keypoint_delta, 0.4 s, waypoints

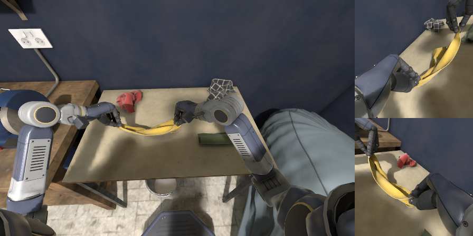R -1 451 356, -35 94 0, -47 -17 87, 0, tips 13 40 125, 20 49 125, 4 49 126, -13 47 121, -28 49 109. L -237 450 347, 26 96 6, -44 17 -88, 0, tips 14 -42 124, 23 -47 125, 4 -48 126, -13 -47 122, -28 -49 109. Base. Head -3 50. Camera 1402, 0 77 64, 100 0 0

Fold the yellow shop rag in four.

R515438507483493509487492511t505524490i500487495m500493496r500500500l500500500 L495438503518495512512493514t503481492i497510496m501507496r500500500l500500500 B500500500
